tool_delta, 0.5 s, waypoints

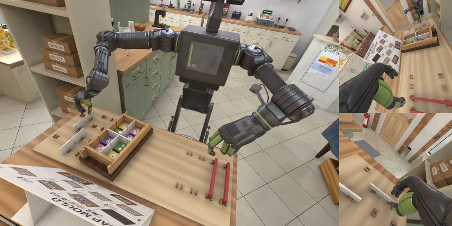R -366 558 633, 1 100 -1, -96 1 27, 18, tips 14 31 125, 24 63 125, 7 63 125, -10 40 66, -22 40 59. L 212 396 319, 0 100 0, 99 0 17, 60, tips 15 -9 125, 24 -84 125, 6 -84 126, -10 -40 66, -21 -39 59. Base. Camera 647, 6 64 77, 99 -10 0

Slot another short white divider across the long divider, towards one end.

R496509506499499508500t500500500i500500500m500500500r500500499l500500499 L500500500500500500501t500500500i500500500m500500500r500500500l500500500 B500500500
